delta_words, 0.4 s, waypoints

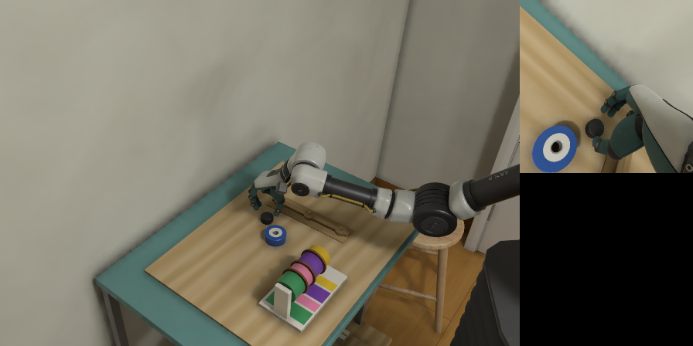R 35 966 1064, 0 100 -1, -85 0 52, 42, tips 15 18 124, 24 75 125, 6 76 125, -10 40 66, -21 39 59. Base. Camera 1021, 1 62 78, 100 -2 0

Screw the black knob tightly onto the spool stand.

R right 1 down 27 tipaway 0 close 2t500502500i500498500m500498500l500500500 B500500500
